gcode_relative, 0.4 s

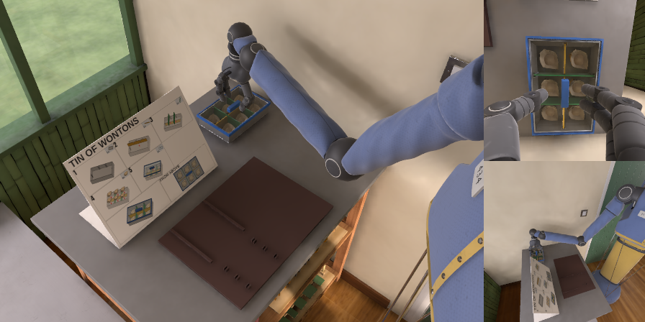R 706 -757 94, 7 3 -100, 85 -52 5, 59, tips 0 -42 176, 15 40 178, -15 39 178. Base. Camera 417 464 1171, 14 -65 -74, -98 -21 0

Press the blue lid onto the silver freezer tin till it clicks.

G91 G1 X-32.1 Y27.5 Z59.7 A-3.1 B-6.8 C-20.7 S59.8
